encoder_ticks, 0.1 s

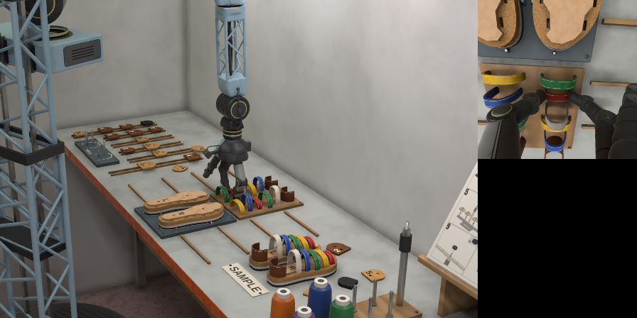R joints 47 71 1 107 -20 2 -91, 440 -388 36, 0 0 -100, 42 91 0, 41, tips 0 -33 176, 30 122 159, 0 31 178, -30 122 159. Torso joints 788. Base. Camera -1354 -1748 1020, 75 56 -36, 60 -80 1
2577,2854,2059,3268,1817,2075,1008,41,0,-33,176,30,122,159,0,31,178,-30,122,159,788,0,0,2048

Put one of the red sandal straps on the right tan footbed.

2579,2833,2061,3284,1815,2080,1009,25,0,-20,172,30,114,166,0,11,171,-30,115,165,788,0,0,2048
